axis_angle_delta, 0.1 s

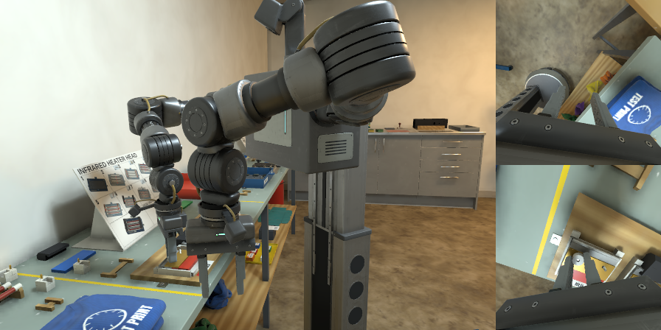R 445 -1 57, 0 0 -100, -5 -100 0, 20. L 442 357 145, 0 0 -100, 94 -34 0, 48. Base. Camera 641 867 461, -44 -88 -18, -89 45 -2

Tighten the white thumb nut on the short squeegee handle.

right position: 0.1 -0.2 0.0; rotation: 0.00 0.00 -1.00 29.0; gripper: 0.8
left position: 0.1 -0.1 0.1
